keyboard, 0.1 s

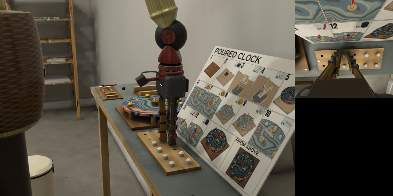R 60 337 803, 0 100 0, 31 0 -95, 22. Base. Camera 369, 0 27 96, 100 1 0

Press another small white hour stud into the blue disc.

> x22
